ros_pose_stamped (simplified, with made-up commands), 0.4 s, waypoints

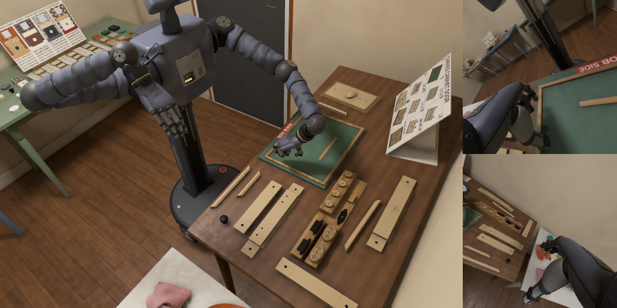R 398 -298 453, 0 0 -100, 100 0 0, 96, tips 15 -12 123, 21 106 124, 4 106 125, -13 107 122, -28 104 102. L 523 107 55, 0 0 -100, 87 50 0, 37, tips 15 -11 113, 15 -82 114, 6 -44 75, -10 -41 66, -22 -39 60. Base. Camera 1074 -632 1052, -54 43 -72, 71 70 -11
right_pose: {position: {x: 0.3979, y: -0.2982, z: 0.4529}, orientation: {x: 0.707, y: 0.707, z: 0.001, w: 0.001}}
right_gripper: {position: 0.0960}
right_thumb: {thumb_x: 0.0150, thumb_y: -0.0120, thumb_z: 0.1231}
right_index: {index_x: 0.0211, index_y: 0.1057, index_z: 0.1242}
right_middle: {middle_x: 0.0040, middle_y: 0.1063, middle_z: 0.1253}
right_ring: {ring_x: -0.0125, ring_y: 0.1067, ring_z: 0.1216}
right_little: {little_x: -0.0281, little_y: 0.1044, little_z: 0.1022}
left_pose: {position: {x: 0.5226, y: 0.1066, z: 0.0545}, orientation: {x: 0.501, y: 0.865, z: 0.000, w: 0.002}}
left_gripper: {position: 0.0370}
left_thumb: {thumb_x: 0.0147, thumb_y: -0.0112, thumb_z: 0.1129}
left_index: {index_x: 0.0149, index_y: -0.0824, index_z: 0.1143}
left_middle: {middle_x: 0.0061, middle_y: -0.0440, middle_z: 0.0747}
left_ring: {ring_x: -0.0099, ring_y: -0.0406, ring_z: 0.0656}
left_little: {little_x: -0.0216, little_y: -0.0388, little_z: 0.0600}
base: {forward: 0.0000, left: 0.0000, turn_left: 0.000}

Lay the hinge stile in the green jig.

right_pose: {position: {x: 0.3997, y: -0.3006, z: 0.4518}, orientation: {x: 0.707, y: 0.707, z: 0.000, w: 0.000}}
right_thumb: {thumb_x: 0.0149, thumb_y: -0.0120, thumb_z: 0.1231}
left_pose: {position: {x: 0.5248, y: 0.1045, z: 0.0532}, orientation: {x: 0.501, y: 0.865, z: 0.001, w: 0.001}}
left_gripper: {position: 0.0372}
left_thumb: {thumb_x: 0.0147, thumb_y: -0.0110, thumb_z: 0.1129}
left_index: {index_x: 0.0149, index_y: -0.0823, index_z: 0.1141}
left_middle: {middle_x: 0.0062, middle_y: -0.0439, middle_z: 0.0745}
left_ring: {ring_x: -0.0099, ring_y: -0.0407, ring_z: 0.0655}
left_little: {little_x: -0.0209, little_y: -0.0388, little_z: 0.0598}
base: {forward: 0.0527, left: -0.0041, turn_left: -0.163}
